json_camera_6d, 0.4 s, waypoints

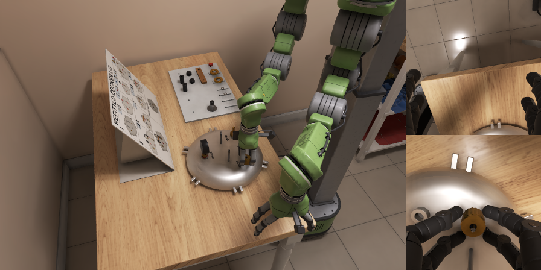R 160 84 1146, 3 70 72, -4 72 -69, 24, tips 19 -20 146, 18 19 146, -18 20 146, -18 -19 146. L 219 246 855, 3 69 72, -100 7 -3, 126, tips 18 74 147, 18 -74 147, -18 -74 147, -18 74 147. Base. Camera 1730, -3 -70 -72
{"right": {"position": [0.160, 0.084, 1.146], "rotation": [0.999, 0.003, -0.048, -0.036, 0.719, -0.694], "gripper": 0.024, "thumb": [0.019, -0.020, 0.146], "index": [0.018, 0.019, 0.146], "middle": [-0.018, 0.020, 0.146], "ring": [-0.018, -0.019, 0.146]}, "left": {"position": [0.219, 0.246, 0.855], "rotation": [0.070, 0.719, -0.692, -0.997, 0.073, -0.026], "gripper": 0.126, "thumb": [0.018, 0.074, 0.147], "index": [0.018, -0.074, 0.147], "middle": [-0.018, -0.074, 0.147], "ring": [-0.018, 0.074, 0.147]}, "base": [0.000, 0.000, 0.000]}

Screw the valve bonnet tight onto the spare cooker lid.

{"right": {"position": [0.160, 0.084, 1.147], "rotation": [0.615, -0.582, 0.532, 0.788, 0.425, -0.445], "gripper": 0.022, "thumb": [0.018, -0.019, 0.146], "index": [0.018, 0.020, 0.146], "middle": [-0.018, 0.019, 0.147], "ring": [-0.018, -0.019, 0.146]}, "left": {"position": [0.219, 0.246, 0.856], "rotation": [0.070, 0.719, -0.692, -0.997, 0.073, -0.026], "gripper": 0.126, "thumb": [0.018, 0.074, 0.147], "index": [0.018, -0.074, 0.147], "middle": [-0.018, -0.074, 0.147], "ring": [-0.018, 0.074, 0.147]}, "base": [0.000, 0.000, 0.000]}
